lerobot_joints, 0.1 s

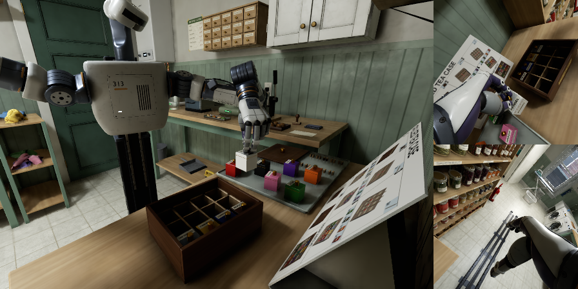R joints 146 65 -117 115 -97 114 -78, 445 -392 355, 0 0 -100, 42 -91 0, 96, tips 15 -12 123, 21 106 124, 4 106 125, -13 107 122, -28 104 102. L joints 63 56 -50 115 65 -80 30, 544 225 181, -1 0 -100, -94 35 1, 5, tips 15 -36 125, 24 -57 125, 6 -56 125, -10 -42 59, -21 -41 54. Torso joints 661. Base. Camera 970 -127 376, -82 48 -32, 51 86 -1
{"right_j1.pos": 145.9, "right_j2.pos": 64.6, "right_j3.pos": -117.3, "right_j4.pos": 115.3, "right_j5.pos": -96.7, "right_j6.pos": 114.2, "right_j7.pos": -78.4, "right_grip.pos": 100, "right_thumb_x.pos": 14.9, "right_thumb_y.pos": -12.0, "right_thumb_z.pos": 123.1, "right_index_x.pos": 21.1, "right_index_y.pos": 105.7, "right_index_z.pos": 124.2, "right_middle_x.pos": 4.0, "right_middle_y.pos": 106.3, "right_middle_z.pos": 125.3, "right_ring_x.pos": -12.5, "right_ring_y.pos": 106.7, "right_ring_z.pos": 121.6, "right_little_x.pos": -28.1, "right_little_y.pos": 104.4, "right_little_z.pos": 102.2, "left_j1.pos": 62.7, "left_j2.pos": 56.4, "left_j3.pos": -49.6, "left_j4.pos": 115.4, "left_j5.pos": 64.9, "left_j6.pos": -79.7, "left_j7.pos": 30.4, "left_grip.pos": 5, "left_thumb_x.pos": 14.9, "left_thumb_y.pos": -36.5, "left_thumb_z.pos": 124.7, "left_index_x.pos": 24.4, "left_index_y.pos": -56.9, "left_index_z.pos": 125.4, "left_middle_x.pos": 6.3, "left_middle_y.pos": -56.2, "left_middle_z.pos": 124.5, "left_ring_x.pos": -9.6, "left_ring_y.pos": -41.8, "left_ring_z.pos": 59.3, "left_little_x.pos": -21.1, "left_little_y.pos": -40.9, "left_little_z.pos": 53.9, "t1.pos": 661.5, "forward.pos": 0.0, "left.pos": 0.0, "turn_left.pos": 0.0}

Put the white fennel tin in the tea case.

{"right_j1.pos": 145.9, "right_j2.pos": 64.6, "right_j3.pos": -117.3, "right_j4.pos": 115.3, "right_j5.pos": -96.7, "right_j6.pos": 114.1, "right_j7.pos": -78.5, "right_grip.pos": 100, "right_thumb_x.pos": 14.9, "right_thumb_y.pos": -12.0, "right_thumb_z.pos": 123.1, "right_index_x.pos": 21.1, "right_index_y.pos": 105.6, "right_index_z.pos": 124.2, "right_middle_x.pos": 3.9, "right_middle_y.pos": 106.3, "right_middle_z.pos": 125.3, "right_ring_x.pos": -12.6, "right_ring_y.pos": 106.7, "right_ring_z.pos": 121.6, "right_little_x.pos": -28.1, "right_little_y.pos": 104.3, "right_little_z.pos": 102.2, "left_j1.pos": 65.1, "left_j2.pos": 47.1, "left_j3.pos": -52.7, "left_j4.pos": 111.1, "left_j5.pos": 59.4, "left_j6.pos": -81.8, "left_j7.pos": 33.1, "left_grip.pos": 0, "left_thumb_x.pos": 15.9, "left_thumb_y.pos": -41.5, "left_thumb_z.pos": 122.8, "left_index_x.pos": 23.5, "left_index_y.pos": -53.1, "left_index_z.pos": 124.3, "left_middle_x.pos": 6.3, "left_middle_y.pos": -55.3, "left_middle_z.pos": 124.2, "left_ring_x.pos": -9.7, "left_ring_y.pos": -41.4, "left_ring_z.pos": 59.7, "left_little_x.pos": -20.7, "left_little_y.pos": -41.0, "left_little_z.pos": 53.8, "t1.pos": 661.5, "forward.pos": 0.0, "left.pos": -0.1, "turn_left.pos": 0.0}
